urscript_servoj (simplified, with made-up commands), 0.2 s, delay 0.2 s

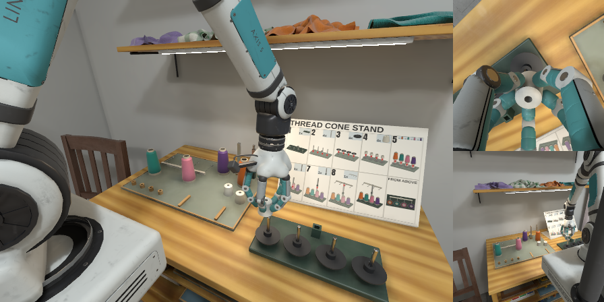R joints 25 20 122 -4 44 -22, 432 -185 144, -11 0 -99, 99 0 -11, 28, tips 0 -21 146, 21 -7 146, 13 19 146, -13 19 146, -21 -6 146. Torso joints 703. Base. Camera 11 -301 490, 80 43 -42, 46 -89 -3
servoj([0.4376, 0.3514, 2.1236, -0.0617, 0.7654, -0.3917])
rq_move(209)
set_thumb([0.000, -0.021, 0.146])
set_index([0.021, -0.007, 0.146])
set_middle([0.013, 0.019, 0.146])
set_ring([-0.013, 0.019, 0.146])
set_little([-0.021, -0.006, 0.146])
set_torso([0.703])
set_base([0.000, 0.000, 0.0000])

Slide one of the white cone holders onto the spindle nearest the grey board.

servoj([0.4608, 0.3638, 2.1124, -0.0705, 0.7556, -0.4100])
rq_move(233)
set_thumb([0.000, -0.014, 0.143])
set_index([0.013, -0.004, 0.142])
set_middle([0.007, 0.011, 0.142])
set_ring([-0.008, 0.011, 0.142])
set_little([-0.012, -0.003, 0.142])
set_base([0.000, 0.000, -0.0001])
